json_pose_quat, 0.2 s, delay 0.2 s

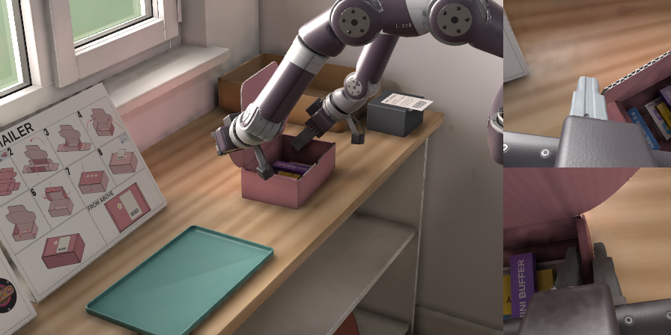R 621 -98 60, 67 1 -74, 1 -100 0, 17. L 676 173 145, 67 -47 -58, -57 -82 1, 0. Base. Camera -131 1570 877, 42 -80 -44, -89 -46 -2
{"right": {"position": [0.621, -0.098, 0.060], "rotation": [0.001, -0.933, -0.006, -0.359], "gripper": 0.017}, "left": {"position": [0.676, 0.173, 0.145], "rotation": [0.140, 0.848, -0.261, 0.439], "gripper": 0.000}, "base": [0.000, 0.000, 0.000]}

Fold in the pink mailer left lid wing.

{"right": {"position": [0.621, -0.099, 0.059], "rotation": [0.000, -0.934, -0.007, -0.357], "gripper": 0.000}, "left": {"position": [0.649, 0.158, 0.145], "rotation": [0.138, 0.850, -0.256, 0.440]}, "base": [0.000, 0.000, 0.001]}
